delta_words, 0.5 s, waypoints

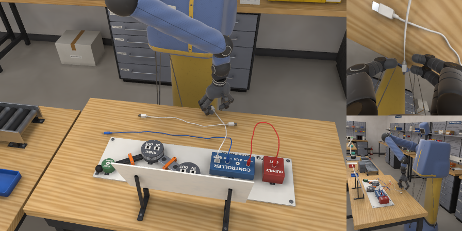R 155 1005 1108, -3 99 11, -96 0 -28, 31, tips 0 -27 159, 15 26 160, -15 26 160. Base. Camera 1028, -3 68 73, 100 5 0

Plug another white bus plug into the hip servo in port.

R left 9 down 22 away 18 ccw 1 open 1t500499500i500501500m500500500 B500500500
